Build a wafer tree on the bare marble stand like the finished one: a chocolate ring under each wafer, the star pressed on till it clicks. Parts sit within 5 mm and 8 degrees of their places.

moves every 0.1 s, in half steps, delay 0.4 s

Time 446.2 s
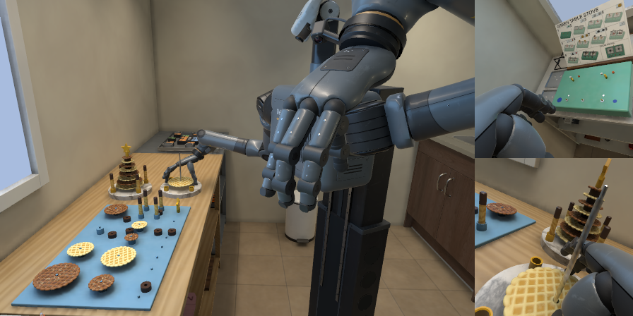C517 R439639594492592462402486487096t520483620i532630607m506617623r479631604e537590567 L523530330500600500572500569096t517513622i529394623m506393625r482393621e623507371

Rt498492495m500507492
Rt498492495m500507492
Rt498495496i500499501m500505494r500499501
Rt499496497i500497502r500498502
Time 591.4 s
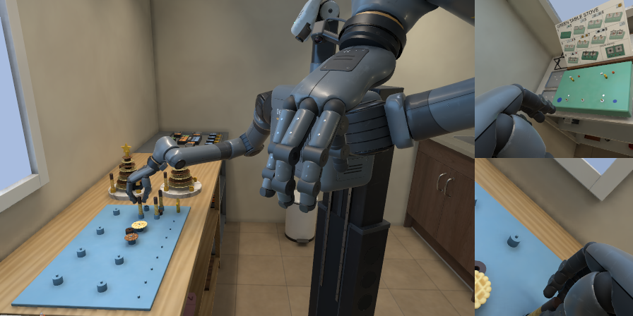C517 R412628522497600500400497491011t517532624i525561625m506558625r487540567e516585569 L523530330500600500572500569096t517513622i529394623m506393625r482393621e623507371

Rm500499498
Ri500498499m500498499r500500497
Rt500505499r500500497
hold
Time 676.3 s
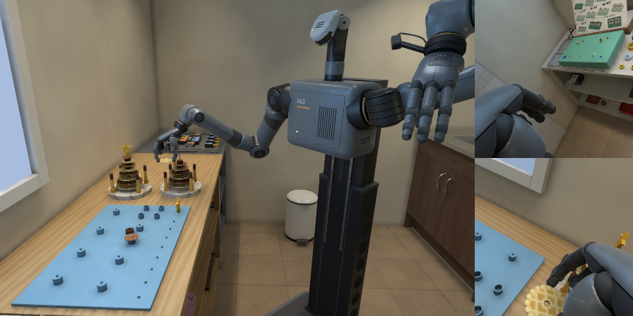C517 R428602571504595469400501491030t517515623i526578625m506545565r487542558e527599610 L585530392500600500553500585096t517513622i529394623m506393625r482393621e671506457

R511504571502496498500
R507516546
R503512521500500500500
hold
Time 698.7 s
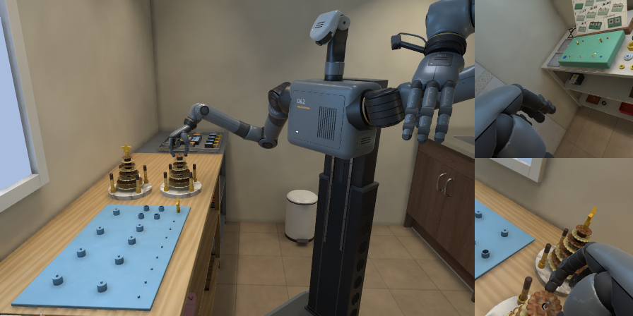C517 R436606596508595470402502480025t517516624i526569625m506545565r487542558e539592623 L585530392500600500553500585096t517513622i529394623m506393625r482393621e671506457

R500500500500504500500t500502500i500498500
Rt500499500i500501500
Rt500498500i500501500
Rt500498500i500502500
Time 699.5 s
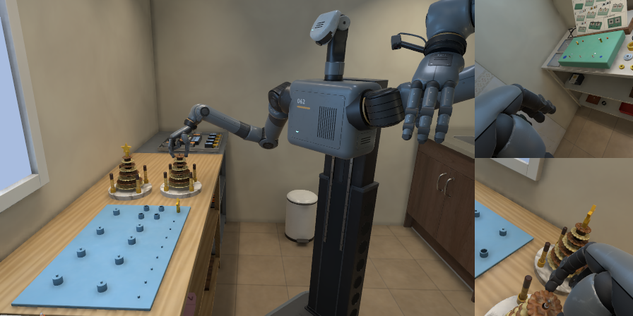C517 R436607596508595470402502481027t516514624i526571625m506545565r487542558e540592623 L585530393500600500553500585096t517513622i529394623m506393625r482393621e671506457

R505484470500498500500t500499500m500500506r500499506
R509484445504500501500t500501500m500500505r500499504
R512492421510506502500r500499503
R514500407514510504500t500501500r500500502
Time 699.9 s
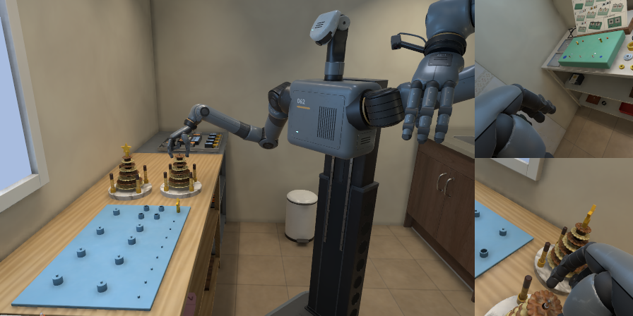C517 R436606595508595470402502481038t517508624i527581625m506544569r487541562e540592623 L585530393500600500553500585096t517513622i529394623m506393625r482393621e671506457

R517504403516512504500m500500501
R515506417516512504500
R509506441512508504500
R505504466506504501500
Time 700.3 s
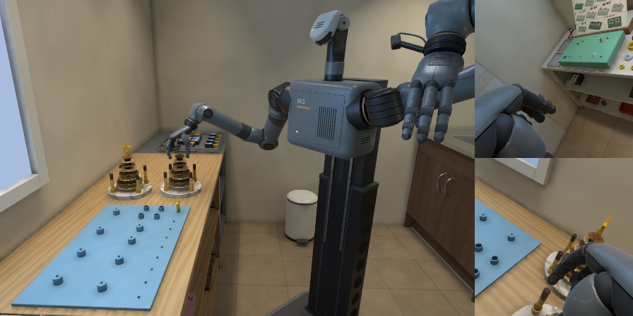C517 R439605579505597476401501485038t517509624i527583625m506544574r487540566e539594621 L585530393500600500553500585096t517513622i529394623m506393625r482393621e671506457

R502502488
R500500498
hold
hold
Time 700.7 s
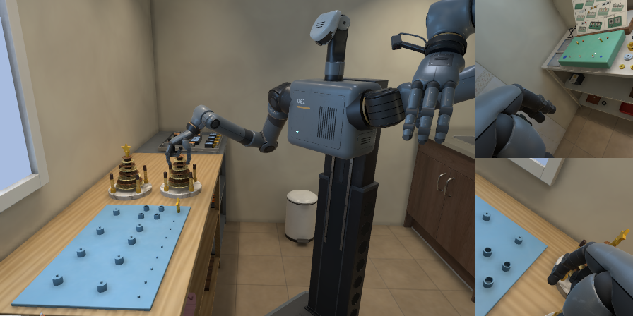C517 R441606566501599484400500492038t517509624i527583625m506544575r487540567e537596618 L585530392500600500553500585096t517513622i529394623m506393625r482393621e671506457

Rt500499500i500502500m500500501
Rt500494501i501508501m500501514
Rt500486500i501513501m500513534
Rt500482499i502519499m500542546
Rt500484498i501513499m500555535
Ri501509498m500550516
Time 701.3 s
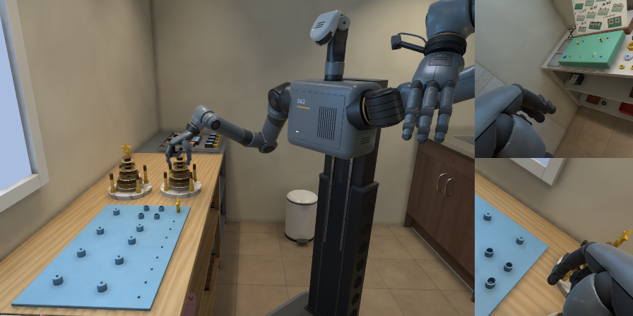C517 R441606566501599485400500492039t517509624i527584625m506544575r487540567e536596617 L585530392500600500553500585096t517513622i529394623m506393625r482393621e671506457

Rm500528502
Ri500503499m500512499
hold
hold
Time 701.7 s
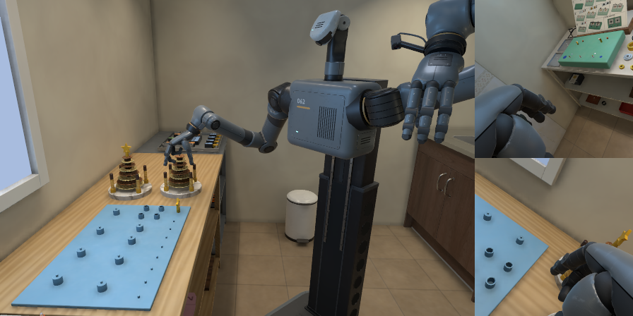C517 R441606566501599485400500492089t517490623i529603625m506588625r487540567e536596618 L585530393500600500553500585096t517513622i529394623m506393625r482393621e671506457

R502514484502502500500t500509502i499493501m500496500
R505528464t500515502i499487501m500490500
R507540444506506501500t500517501i499485501m500487500
R509550431510510504500t500512500i499488500m500488500
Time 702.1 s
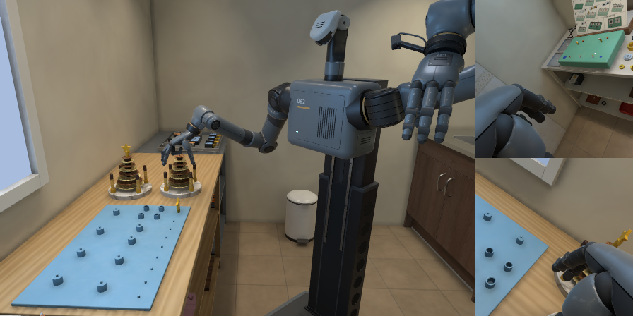C517 R441606566501599485400500492096t517487622i529606623m506607624r487540567e536596617 L585530393500600500553500585096t517513622i529394623m506393625r482393621e671506457

R512554425514510504500t500510500i499488500m500488500
R512554425514510504500t500512500i499488500m500488500
R511554429512510502500i499488500m500488500
R509554439510508502500t500506500i500495500m500488500
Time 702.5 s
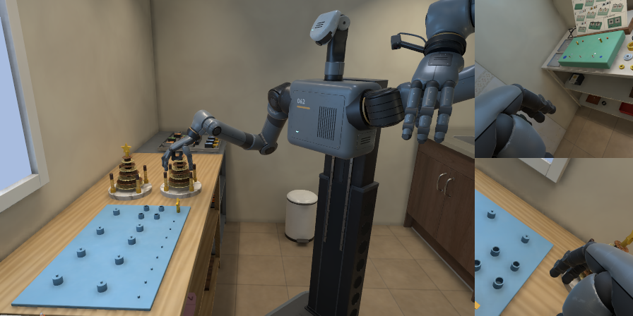C517 R443611559500599487400500494079t517501624i528594625m506598624r487540567e535598615 L585530393500600500553500585096t517513622i529394623m506393625r482393621e671506457

R506546458506504501500t500503500i500495500m500495500
R504534476502502500500t500502500m500495500
R502518490t500503500m500497500
R502506498i500498500m500498500
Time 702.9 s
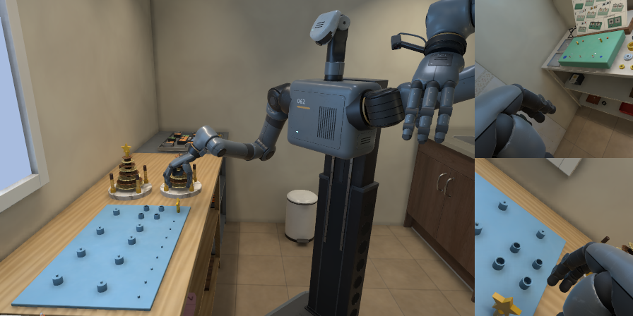C517 R446625541496600498400496503048t517515624i526578625m506581624r487540567e531603604 L585530392500600500553500585096t517513622i529394623m506393625r482393621e671506457

Rt501514498i499493499m500494499r500500498
Rt500503500i500498500m500499500r500499500
R498500500i500498500m500498500r500500501
R495508495t499501501i500496501m500496501r500500501
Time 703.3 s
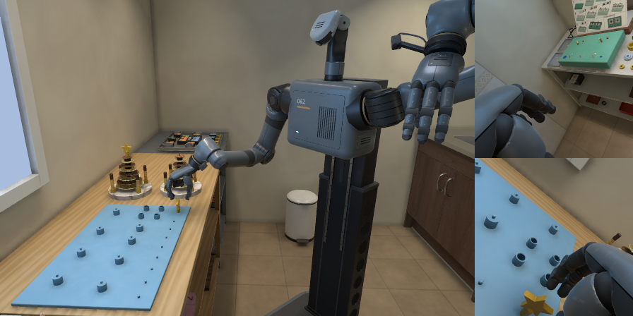C517 R446631537496600500400496504041t517518624i526574625m506575624r487540567e532604601 L585530392500600500553500585096t517513622i529394623m506393625r482393621e671506457

R492514489
R492518489500498502500t500505500i499495500m500495500
R493518491t500505500i499493500m500494500
R499514496500500500500t500505500i499493500m500494500
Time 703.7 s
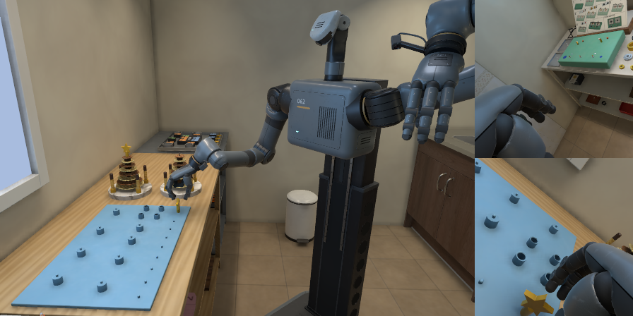C517 R447631537496600500400496504032t517523623i526571625m506572624r487540566e532604601 L585530392500600500553500585096t517513622i529394623m506393625r482393621e671506457

R500510498t500505500i499493500m500495500
R500506500t500505500i499493500m500494500
Rt500505500i499493500m500494500
Rt500505500i499493500m500494500
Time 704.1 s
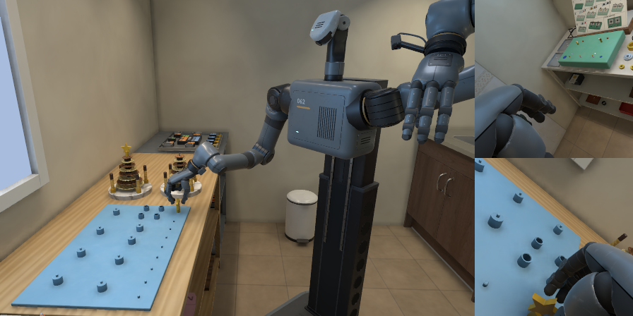C517 R445635534495600500400495503022t517527624i525565625m506566625r487540567e531604600 L585530392500600500553500585096t517513622i529394623m506393625r482393621e671507457

Rt500506500i500495499m500494500
Rt500502499m500499499
Rt502514495i499491496m500494496r500500499
Rt503526489i499485494m500489494r500500497
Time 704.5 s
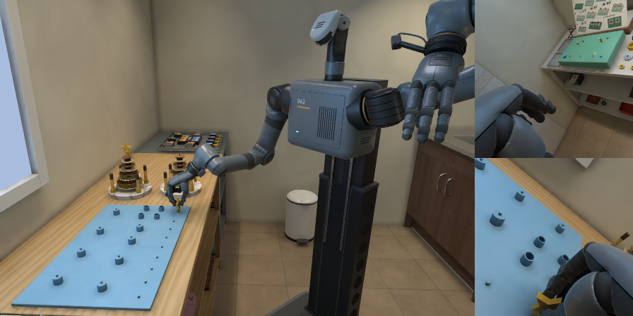C517 R445636534495600500400495504007t517533624i524556626m506558625r487540567e531605600 L585530392500600500553500585096t517513622i529394623m506393625r482393621e671506457

Rt505533484i498482492m500486492
Rt505532485i498481492r500500497
Rr500500497
Ri498480491m500486493r500500497
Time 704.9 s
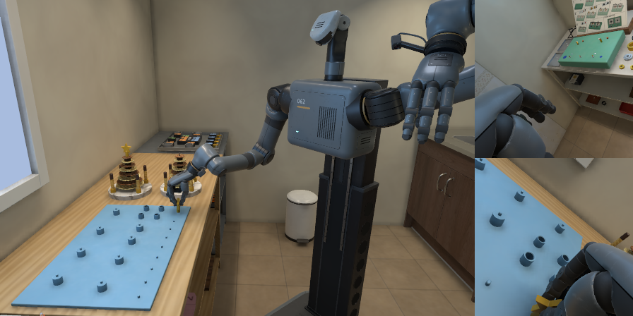C517 R445636534495600500400495504004t516535624i524553625m506556624r487540566e531605600 L585530392500600500553500585096t517513622i529394623m506393625r482393621e671507457

Rr500500497
hold
Rr500500497
R502500502
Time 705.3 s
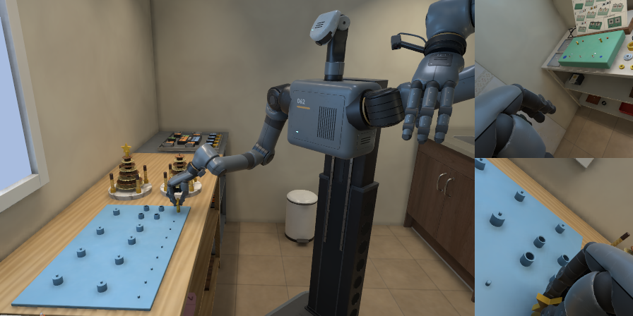C517 R445636534495600500400495504002t516536623i524554626m506555624r487540562e531605600 L585530392500600500553500585096t517513622i529394623m506393625r482393621e671506457

hold
Rr500501499
hold
hold
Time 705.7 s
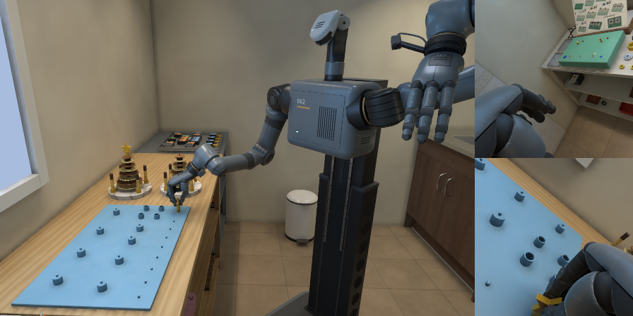C517 R445636534495600500400495504002t516536623i524554626m506555624r487540559e531605600 L585530392500600500553500585096t517513622i529394623m506393625r482393621e671506457

R502496500r500501499
R500492500
R500484502
R502474502e491494505
R501450506
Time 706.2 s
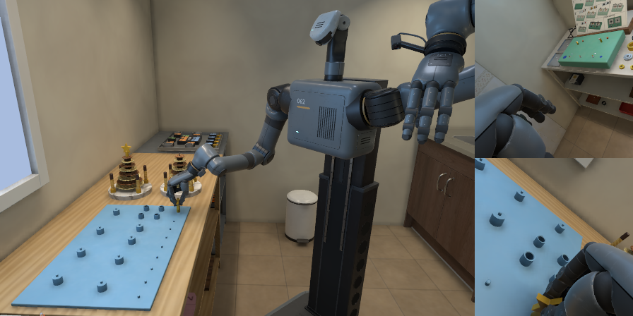C517 R445636534495600500400495504002t516536623i524554626m506555624r487541557e531605600 L585530392500600500553500585096t517513622i529394623m506393625r482393621e671507457

R500426514
R497412530
R495408548500498500500
R494416566500496500500
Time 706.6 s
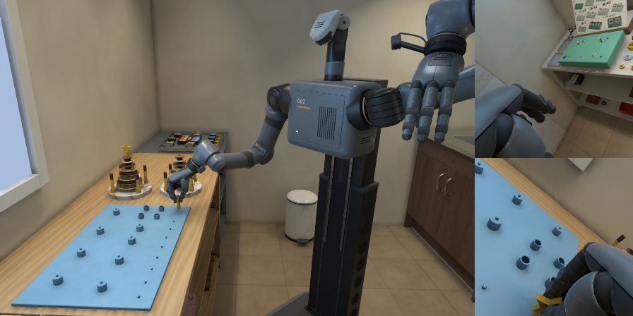C517 R445629535495600500400495504002t516536623i524553626m506555624r487542557e530604600 L585530392500600500553500585096t517513622i529394623m506393625r482393621e671506457

R496428580
R494440590500498498500e506482541
R491448596502496498500
R491454598
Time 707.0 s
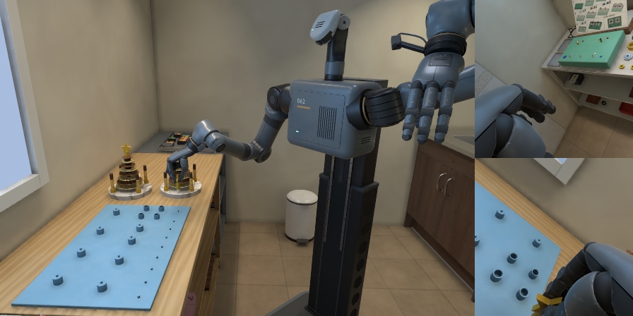C517 R444610545495600500400495502002t516536623i524553626m506555624r487542557e527602604 L585530392500600500553500585096t517513622i529394623m506393625r482393621e671506457

R493458598500498500500
R493460600500498500500
R492462602502498500500
R490468602502498500500
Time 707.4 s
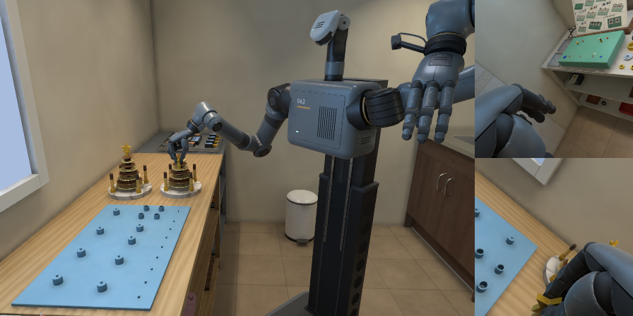C517 R441598566496600500400496500002t516536623i524553626m506555624r487542557e529598612 L585530393500600500553500585096t517513622i529394623m506393625r482393621e671506457

R491476598
R492492576
R497508548
R499510522
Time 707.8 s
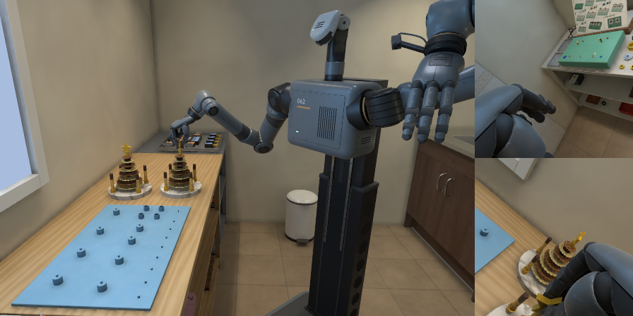C517 R440591585496600500400496498002t516536623i524553626m506555624r487542557e532596616 L585530392500600500553500585096t517513622i529394623m506393625r482393621e671506457

R499504506
hold
hold
hold
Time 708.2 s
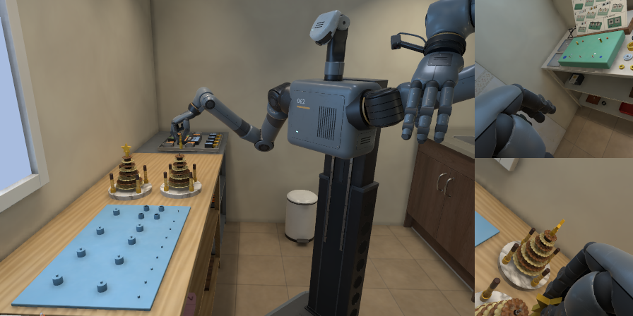C517 R438590600496600500400496498002t516536623i524553626m506555624r487542557e535594619 L585530393500600500553500585096t517513622i529394623m506393625r482393621e671506457

hold
R498500486500504502500
R496502473497510504500
R496506473497510504500
R497510479500508502500
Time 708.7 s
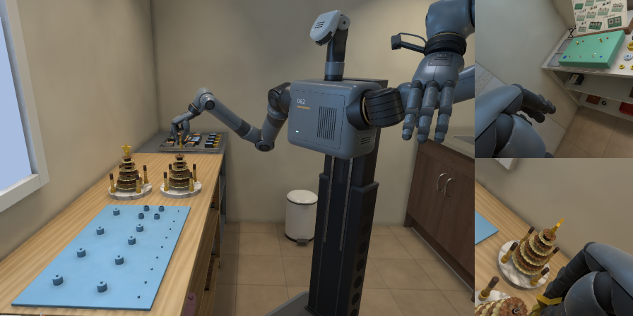C517 R438590600496600500400496498002t516536623i524553626m506555624r487542557e535594619 L585530393500600500553500585096t517513622i529394623m506393625r482393621e671506457

R498512490
R498512498
R500512502
R500510500498500500500
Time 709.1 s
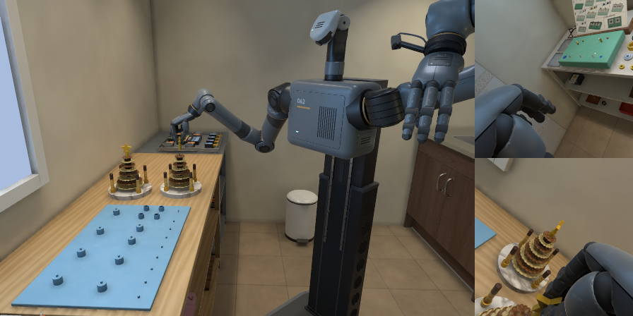C517 R437591596494600499400494503002t516536623i524553626m506555624r487542557e535595617 L585530392500600500553500585096t517513622i529394623m506393625r482393621e671506457

R500510500
R500510500
hold
hold
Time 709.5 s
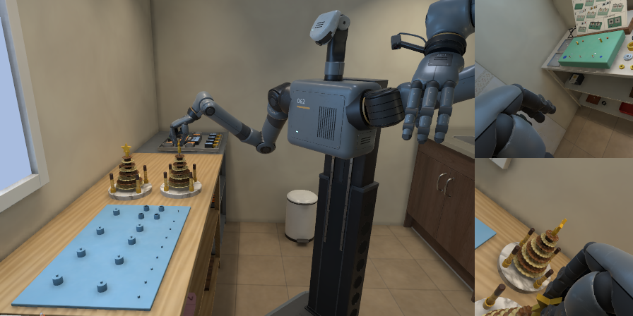C517 R437594594494600499400494505002t516536623i524553626m506555624r487542557e536596617 L585530393500600500553500585096t517513622i529394623m506393625r482393621e671506457

hold
R500502500
R500506500
R500508500
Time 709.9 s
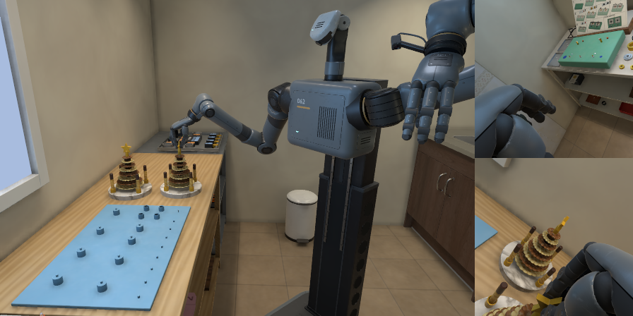C517 R437595594494600499400494505002t516536623i524553626m506555624r487542557e536597616 L585530393500600500553500585096t517513622i529394623m506393625r482393621e671506457

R500506500
R500510500
R500512500
R500514500
R500516500
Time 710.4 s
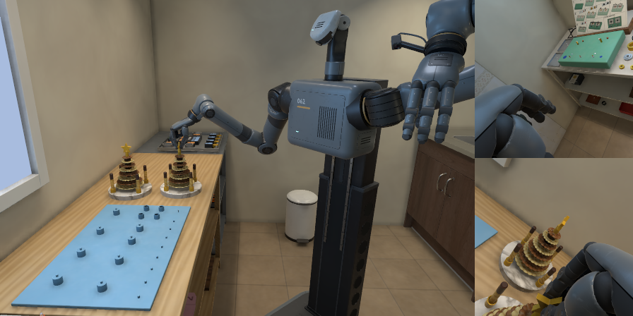C517 R437596594494600499400494505002t516536623i524553626m506555624r487542557e537597616 L585530392500600500553500585096t517513622i529394623m506393625r482393621e671506457

hold
Rt506531486i498479490m500487493r500501500
hold
hold
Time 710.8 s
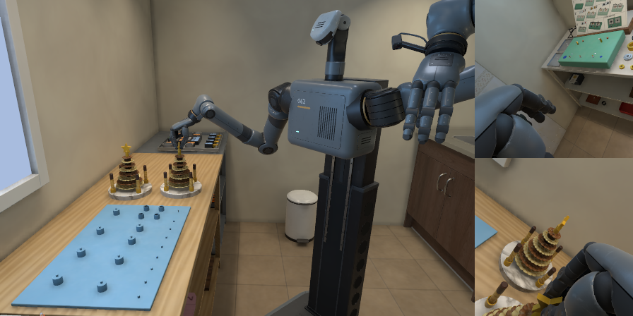C517 R437596594493600499400493505002t516536623i524554626m506555624r487542557e537597616 L585530392500600500553500585096t517513622i529394623m506393625r482393621e671506457

R500510500
R500506500
R500502500
R500500500
R500498500
R500496500
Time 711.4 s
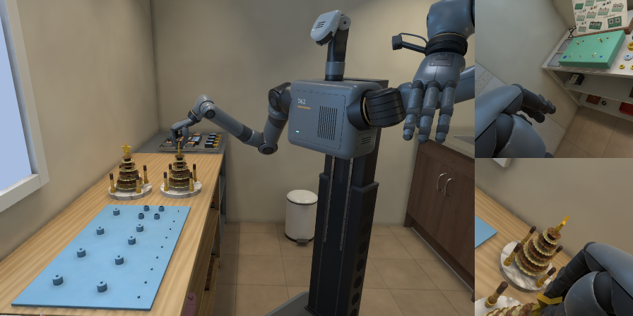C517 R437596594493600499400494505002t516536623i524553625m506555624r486543557e537597616 L585530392500600500553500585096t517513622i529394623m506393625r482393621e671506457

hold
hold
Rt503517494i499489496m500494497
Rt500501500i500500501m500499500
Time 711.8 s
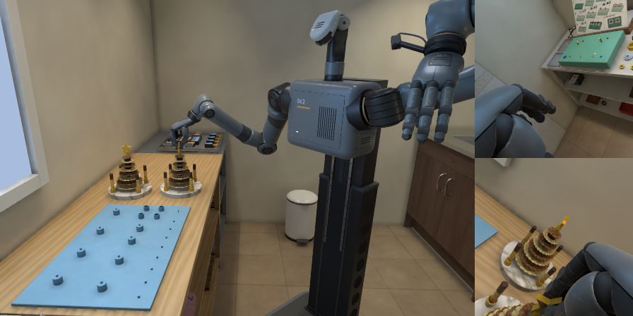C517 R437596594494600499400494505002t516536623i524553625m506555624r486543557e537597616 L585530393500600500553500585096t517513622i529394623m506393625r482393621e671507457

R502498498t500499500i500501500m500501500
Rt500499500i500501500m500501500
R500500500t500499499i500501499m500502499
Rt500498499i500502499m500502499
Rt501492500i501514500m500508500r500499504
Rt501487500i502517499m500513500r500499505
Rt500484500i502518499m500517500r500499505
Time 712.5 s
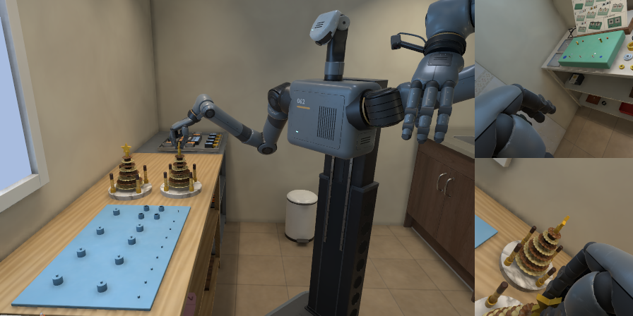C517 R437596594494600499400494505007t516533624i524556626m506557625r486543557e537597616 L585530393500600500553500585096t517513622i529394623m506393625r482393621e671506457

Rt500485500i501514499m500516500r500499505
Rt500492500r500499504
Rr500499504
hold
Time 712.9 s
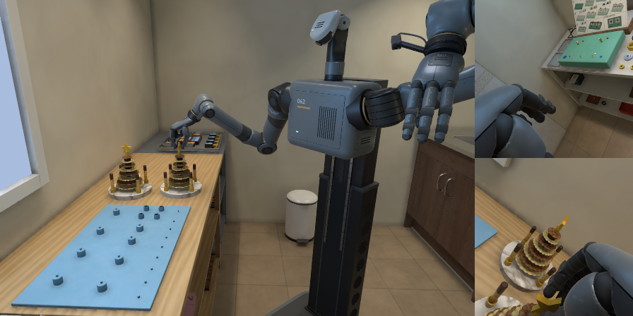C517 R437596594494600499400494505027t517524623i526569625m506567624r487542561e537597616 L585530392500600500553500585096t517513622i529394623m506393625r482393621e671506457

hold
hold
R500502500
hold
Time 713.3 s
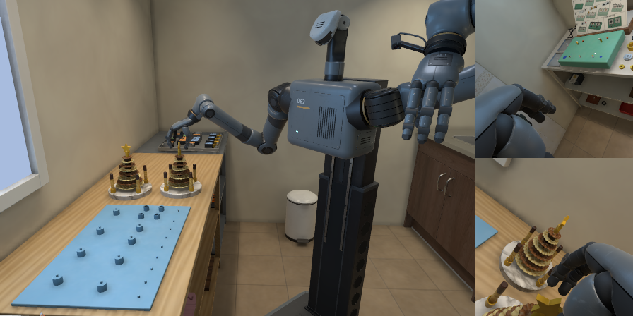C517 R437596594494600499400494505050t517514623i527580624m506580624r487541566e537597616 L585530392500600500553500585096t517513622i529394623m506393625r482393621e671506457

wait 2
R502498500
hold
R500496500
R500482500
R500460500
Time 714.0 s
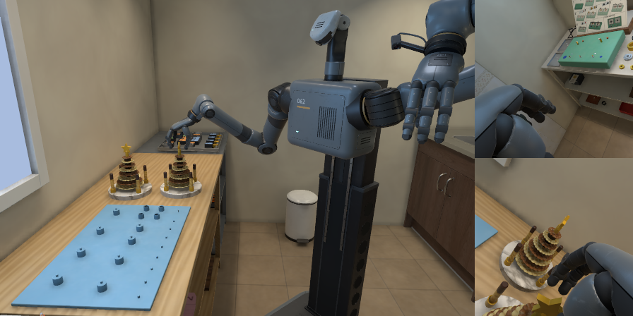C517 R437596594494600499400494505050t517514623i527580624m506580624r487541566e537597616 L585530393500600500553500585096t517513622i529394623m506393625r482393621e671506457

R489450490e460482510
R472448473
R456460455
R444478443
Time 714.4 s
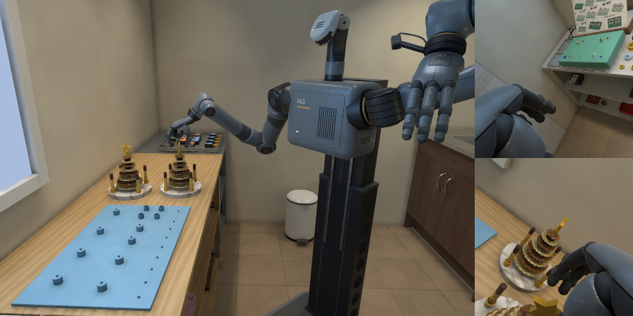C517 R437591594494600499400494505050t517514623i527580624m506580624r487541566e534596617 L585530393500600500553500585096t517513622i529394623m506393625r482393621e671506457

R438492440
R438496440
R447496449
R461496462
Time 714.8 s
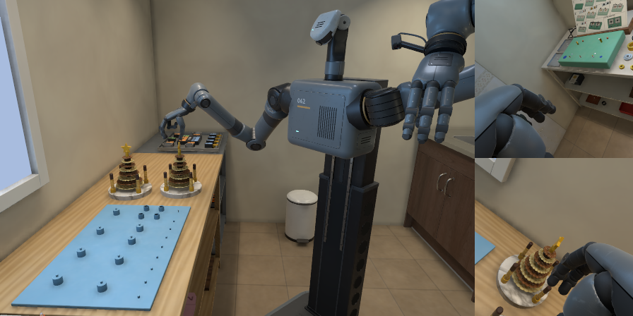C517 R428583585494600499400494505050t517514623i527580624m506580624r487541566e520591616 L585530393500600500553500585096t517513622i529394623m506393625r482393621e671506457

R479498479
R493498493
hold
hold
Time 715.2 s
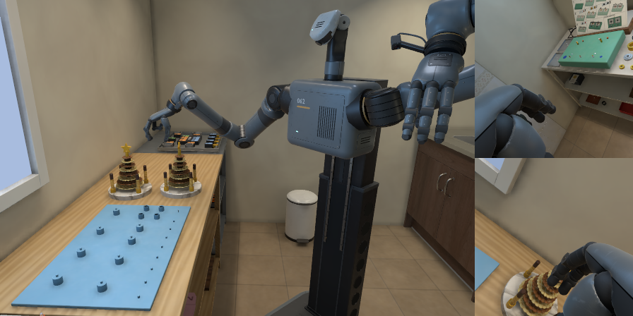C517 R417582574494600499400495505050t517514623i527580624m506580624r487541566e507588610 L585530392500600500553500585096t517513622i529394623m506393625r482393621e671506457

hold
hold
hold
hold
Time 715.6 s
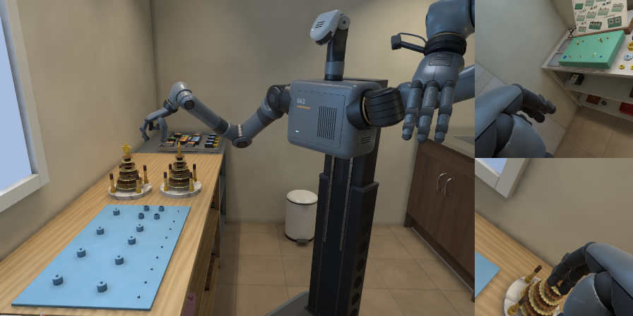C517 R416582573494600499400494505050t517514623i527580624m506580624r487541566e507588610 L585530393500600500553500585096t517513622i529394623m506393625r482393621e671506457

hold
hold
hold
hold
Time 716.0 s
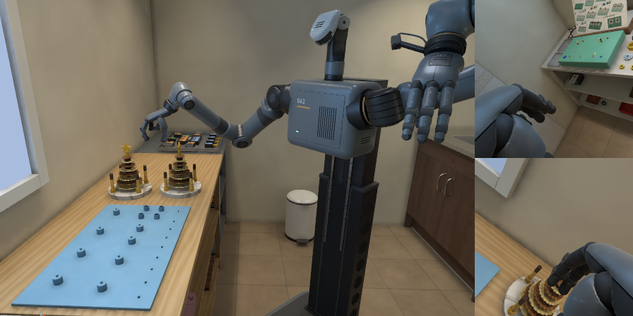C517 R416582573494600499400494505050t517514623i527580624m506580624r487541566e507588610 L585530392500600500553500585096t517513622i529394623m506393625r482393621e671506457

hold
hold
R500500500
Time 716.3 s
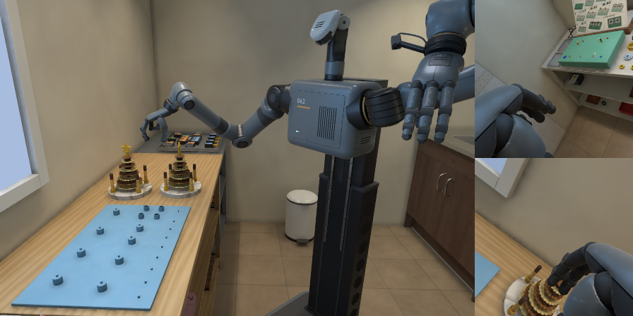C517 R416582573494600499400494505050t517514623i527580624m506580624r487541566e507588610 L585530393500600500553500585096t517513622i529394623m506393625r482393621e671506457

done
